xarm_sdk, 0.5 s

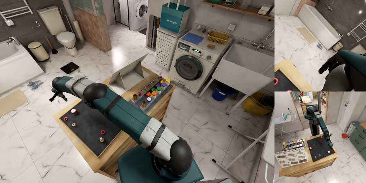R 658 494 232, 0 0 -100, 78 62 0, 34, tips 15 13 124, 15 81 125, 7 44 74. Base. Head -18 52. Camera 12 150 947, 59 -19 -79, -31 -95 0
arm.set_servo_cartesian([657.7, 494.2, 231.8, 179.9, 0.1, 128.5])
arm.set_gripper_position(305)
arm.move_thumb(15.0, 12.7, 124.2)
arm.move_index(15.2, 80.7, 125.4)
arm.move_middle(6.5, 43.5, 74.0)
base.move(0.0, 0.0, 0.0)
head.move(-18.2, 51.8)

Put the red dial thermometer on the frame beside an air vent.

arm.set_servo_cartesian([657.7, 493.8, 179.2, 179.9, 0.2, 128.4])
arm.set_gripper_position(307)
arm.move_thumb(15.6, 12.5, 124.2)
arm.move_index(15.3, 80.9, 125.4)
arm.move_middle(6.5, 43.5, 74.1)
